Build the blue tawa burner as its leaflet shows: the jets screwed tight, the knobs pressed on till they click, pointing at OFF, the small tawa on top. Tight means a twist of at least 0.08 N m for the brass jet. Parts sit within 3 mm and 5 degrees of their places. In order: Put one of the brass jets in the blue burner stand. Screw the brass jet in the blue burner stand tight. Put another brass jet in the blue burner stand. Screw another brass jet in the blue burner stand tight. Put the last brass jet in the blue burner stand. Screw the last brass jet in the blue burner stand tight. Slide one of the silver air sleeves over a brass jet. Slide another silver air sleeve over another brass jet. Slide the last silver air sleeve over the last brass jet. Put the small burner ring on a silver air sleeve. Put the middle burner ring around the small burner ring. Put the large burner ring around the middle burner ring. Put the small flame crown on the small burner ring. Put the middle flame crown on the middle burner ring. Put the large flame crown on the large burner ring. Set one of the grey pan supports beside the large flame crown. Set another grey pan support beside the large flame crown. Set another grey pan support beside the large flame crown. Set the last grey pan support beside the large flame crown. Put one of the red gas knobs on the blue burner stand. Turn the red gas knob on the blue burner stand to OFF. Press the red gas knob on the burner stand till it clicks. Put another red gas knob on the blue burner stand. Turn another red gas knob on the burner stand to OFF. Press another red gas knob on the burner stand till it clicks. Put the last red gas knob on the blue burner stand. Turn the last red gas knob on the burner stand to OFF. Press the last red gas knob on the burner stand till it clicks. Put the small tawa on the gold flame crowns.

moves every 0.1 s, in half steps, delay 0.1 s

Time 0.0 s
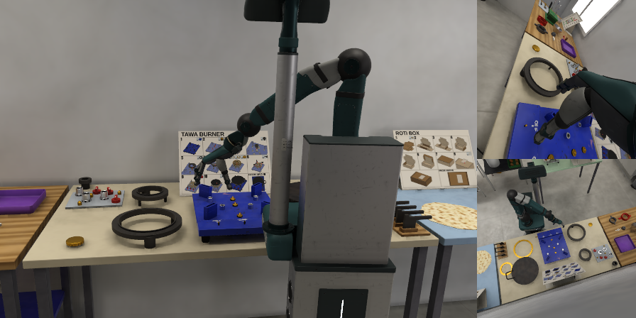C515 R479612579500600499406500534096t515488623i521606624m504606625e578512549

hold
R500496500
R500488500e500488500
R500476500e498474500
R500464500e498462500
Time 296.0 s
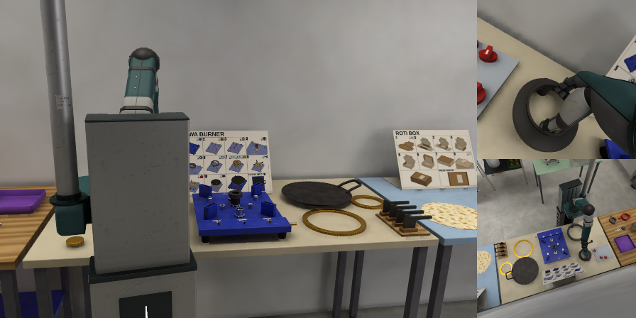C515 R409648666486599502509499600071t514507625i521595626m505591625e420516602

Rt502481497m498519498
Rt502479497m498520498
R496504500499492494500t502478496m498521497
R496504498497482488500t503476495m498522497
R494504495496474481500t502475495
R493504493498472480500t500473494m499522497
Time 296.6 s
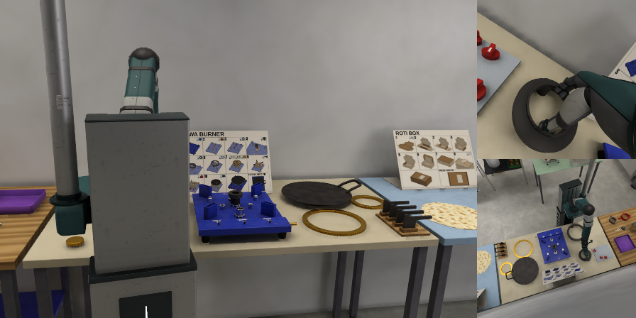C515 R409648666490600502503499600071t516507625i521595626m504591625e420516602

R491506491498470480500t500472493m499523497
R489506491498470480500t499471492
R489508491500472480500m500523497
R489508491500472482500t500474493m500524497
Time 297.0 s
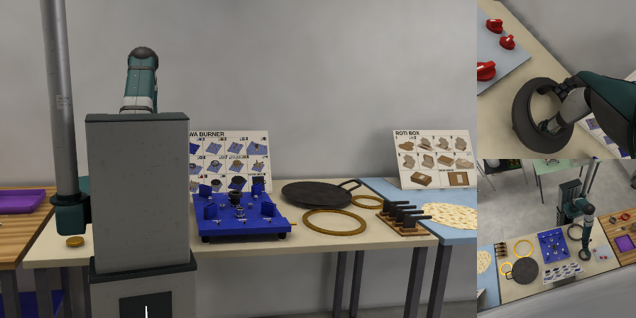C515 R409648665506600503480498598073t516505625i520593626m503592625e419515601

R491506491499478486500t501477494i501503499
Rt502479494i501504499m500525497
Rt503481495m500525497
Rm501525497
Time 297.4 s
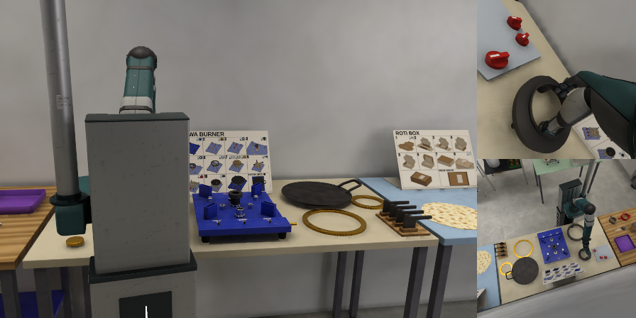C515 R409648664513599505469499595073t515505624i521593625m503593625e419515601

Rt502486498i501499500m501516499
Rt500500501i500493500m501498500
Rt501510502i500488501m501495500
Rt502527498i499479500m501488499
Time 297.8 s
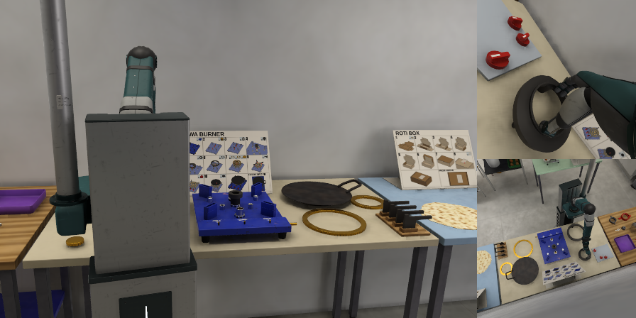C515 R409648664514599505469499595070t515507624i521590625m504593625e418515601

Rt502537493i499475497m500484498
Rt502533490i500476495m500482497
R500500500500500500500t499481502i501511501m500501501
Ri501519502
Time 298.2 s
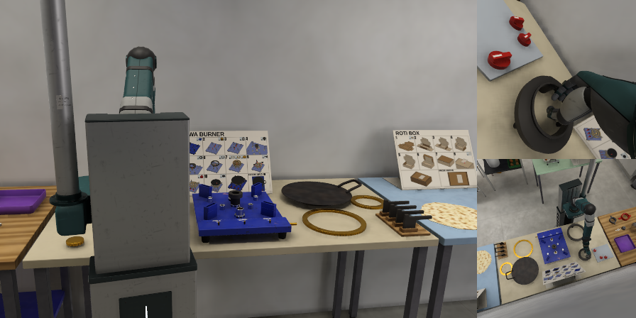C515 R408649664514599504468500595014t517541619i520564623m504577624e418515601

Ri500518502
hold
hold
R500496500500502502500
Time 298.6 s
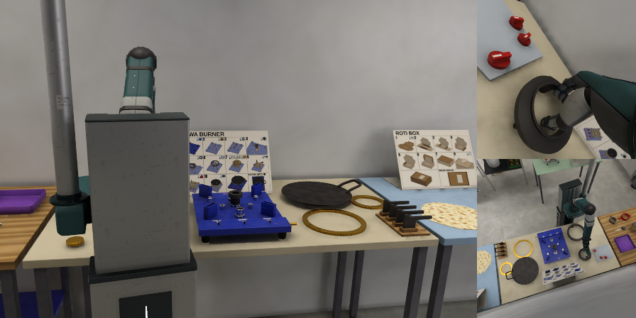C515 R408649664514599504468500595055t515512625i521583625m504583625e418515601

R502474504499510508500
R501450506497520514500
R501444508496526518500
R503454510496526518500
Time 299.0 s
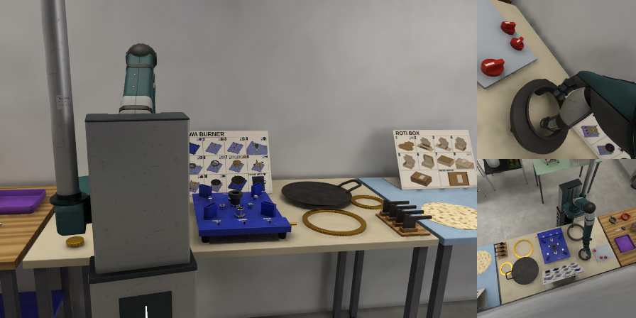C515 R408642664507600502478500598057t515511625i521583625m504583625e419510596

R501474508497518512500
hold
hold
hold
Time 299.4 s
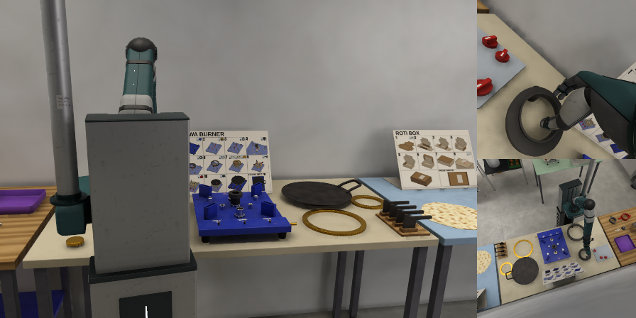C515 R408637666500600500489500599057t515511625i521583625m504583625e420508594

R499510524486500499500t500512500i500488500m500488500
R499518548472500497500
R498522560468500497500t500503500i500499500m500499500
R498522556468502497500t500512498i500494499m500497499
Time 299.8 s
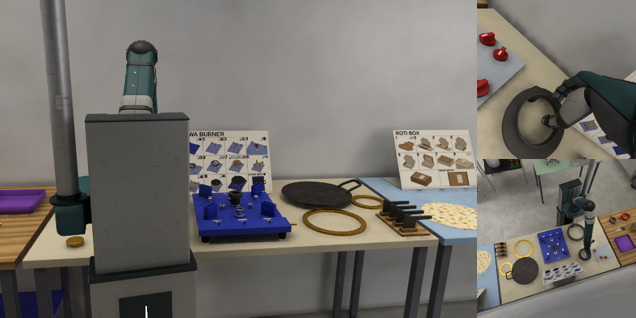C515 R408639670501599490489510599040t515519625i521574626m504574626e420511598

R499524546472502497500t500503500i500497500m500497500
R498526538478500498500t500510498i500491499m500494499
R497526524488500499500t500498500i500499500m500498500
R499522508496500500500i500501500m500499500
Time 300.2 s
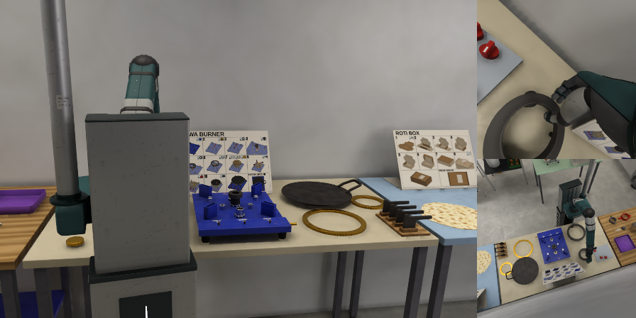C515 R407644680503595469490531595029t516526624i521570625m504571625e419523607

R500512500
hold
R500502500t500499500
hold
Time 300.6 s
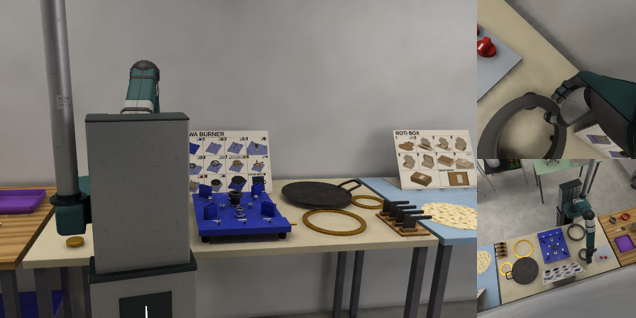C515 R407647681503595467490533594031t515524624i521570625m504570625e419526609

hold
R500504500
R500508500
R500512500
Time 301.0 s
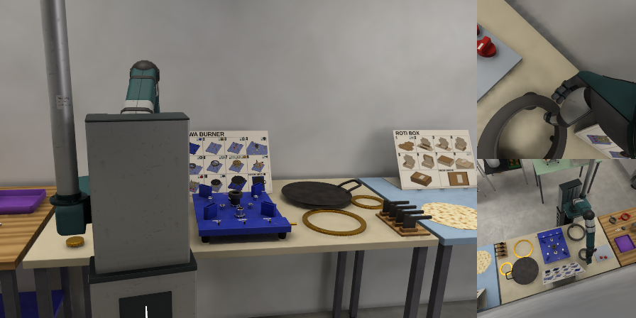C515 R407648681503595468490533594032t515524624i521570625m504570625e419527609

R500512500
R500510500
R500508500
hold
